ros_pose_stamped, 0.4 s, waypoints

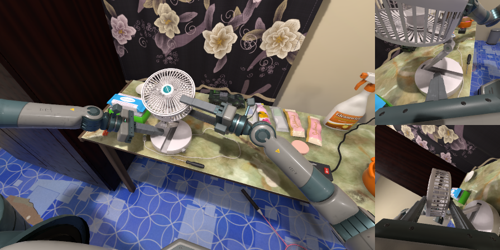R 554 163 207, 17 99 2, 36 -4 -93, 72. L 534 270 48, 43 -74 -51, -87 -50 0, 0. Base. Head 17 48. Camera 127 24 610, 64 20 -75, 30 -95 0
right_pose: {position: {x: 0.5543, y: 0.1626, z: 0.2072}, orientation: {x: -0.695, y: -0.068, z: -0.190, w: 0.690}}
right_gripper: {position: 0.0725}
left_pose: {position: {x: 0.5345, y: 0.2703, z: 0.0484}, orientation: {x: 0.752, y: -0.436, z: 0.429, w: 0.246}}
left_gripper: {position: 0.0000}
base: {forward: 0.0000, left: 0.0000, turn_left: 0.000}
head: {pan: 0.303, tilt: 0.840}

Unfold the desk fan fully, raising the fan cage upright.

right_pose: {position: {x: 0.5499, y: 0.1628, z: 0.2377}, orientation: {x: -0.637, y: -0.213, z: -0.338, w: 0.659}}
right_gripper: {position: 0.0648}
left_pose: {position: {x: 0.5328, y: 0.2709, z: 0.0374}, orientation: {x: 0.758, y: -0.437, z: 0.419, w: 0.244}}
left_gripper: {position: 0.0009}
base: {forward: 0.0001, left: -0.0001, turn_left: 0.000}
